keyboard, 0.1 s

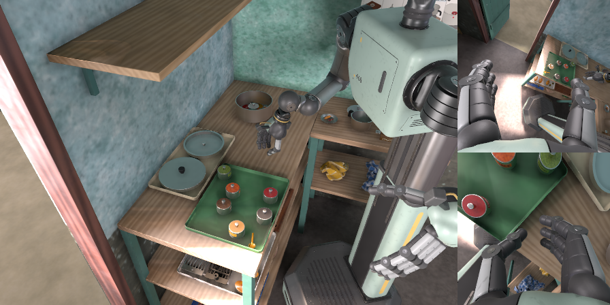R 119 882 1051, -30 95 3, -42 -16 89, 22, tips 0 -20 145, 23 18 146, 0 19 147, -23 18 146. L 249 500 371, -72 64 29, 14 -27 95, 126, tips 0 76 145, 23 -74 147, 0 -74 147, -23 -74 147. Base. Camera 1026, -3 65 76, 100 4 0

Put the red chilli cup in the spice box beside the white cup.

R> d1 f2 s24 q2 l2
